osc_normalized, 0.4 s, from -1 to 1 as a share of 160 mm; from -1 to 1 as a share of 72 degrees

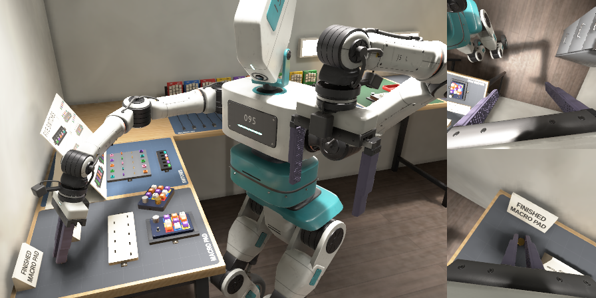R 699 -139 822, 34 -2 -94, -4 -100 0, 18. L 343 398 1126, 0 0 -100, 0 100 0, 128. Base. Camera 857 723 1492, -58 -69 -43, -76 65 -1

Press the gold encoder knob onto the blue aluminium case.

[-0.161, 0.053, 0.212, 0.000, -0.001, -0.031, 1.00, 0.000, 0.000, 0.000, 0.000, 0.000, 0.000, -1.00, 0.000, 0.000, 0.000]
